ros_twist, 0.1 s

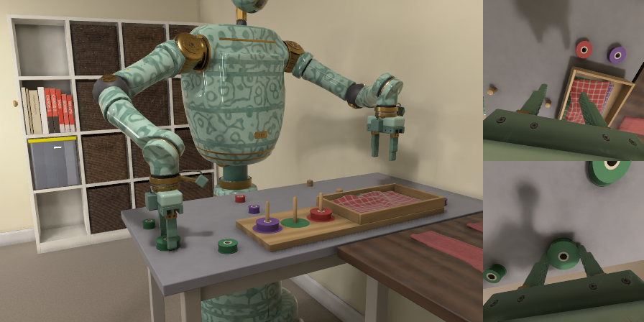R 394 -522 800, 0 -1 -100, 97 -25 0, 56. L 517 187 919, -1 0 -100, 97 -24 0, 62. Base. Camera 1181 -948 1155, -75 63 -20, 64 77 -2

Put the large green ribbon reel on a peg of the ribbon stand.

right_twist: {linear: {x: 0.003, y: -0.003, z: 0.034}, angular: {x: 0.00, y: 0.00, z: 0.00}}
right_gripper: {position: 0.050}
left_twist: {linear: {x: 0.000, y: 0.000, z: 0.000}, angular: {x: 0.00, y: 0.00, z: 0.00}}
left_gripper: {position: 0.062}
cmd_vel: {linear: {x: 0.000, y: 0.000}, angular: {z: 0.00}}
